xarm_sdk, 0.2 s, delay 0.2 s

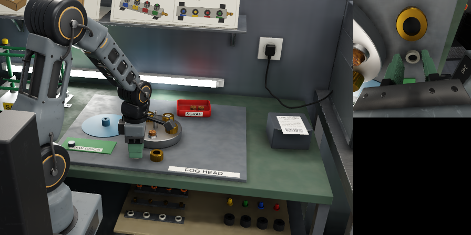R 357 -158 36, 0 0 -100, -99 -13 0, 37. Base. Camera -670 -404 698, 88 11 -47, 14 -99 3
arm.set_servo_cartesian([356.6, -157.9, 36.4, -179.9, -0.2, -82.3])
arm.set_gripper_position(331)
base.move(0.0, 0.0, 0.0)

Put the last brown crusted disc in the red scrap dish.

arm.set_servo_cartesian([408.0, -181.6, 85.5, -179.9, -0.2, -81.8])
arm.set_gripper_position(268)
